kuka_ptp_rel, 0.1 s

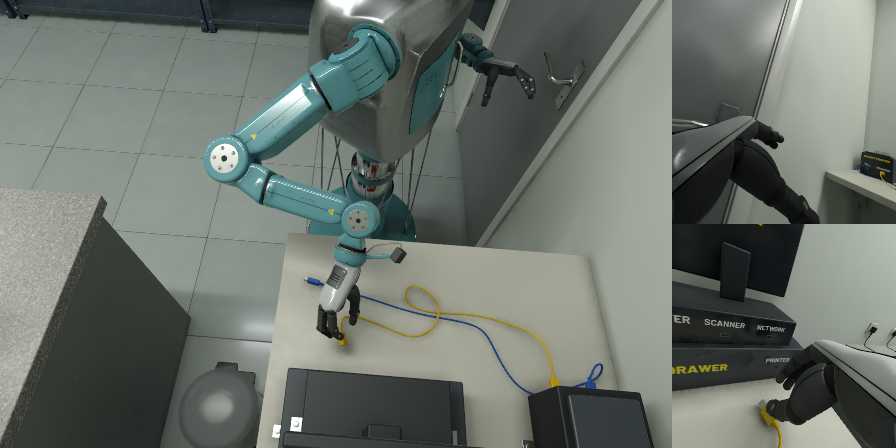R joints -49 52 40 133 9 -90 122, 270 -592 80, 40 -23 -89, -20 -97 16, 26, tips 15 27 125, 21 68 126, 5 68 125. L joints -42 -7 23 129 112 -50 -48, 278 192 79, 52 -80 -30, -80 -32 -51, 96, tips 15 12 123, 21 -106 124, 4 -106 125. Torso joints 380. Base. Camera 378 -822 936, -26 42 -87, 82 57 3

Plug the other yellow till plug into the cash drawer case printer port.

R: PTP_REL {A1 0.90, A2 -1.09, A3 3.03, A4 -0.45, A5 4.20, A6 -0.07, A7 -5.17}
R: GRIP(19.6)
R: SET_index({index_x 0.0, index_y -1.7, index_z 0.0})
R: SET_middle({middle_x 0.0, middle_y -1.2, middle_z 0.0})
L: PTP_REL {A1 0.06, A2 -0.03, A3 -0.01, A4 -0.22, A5 0.04, A6 -0.08, A7 -0.17}
SET_torso({t1 1.0})
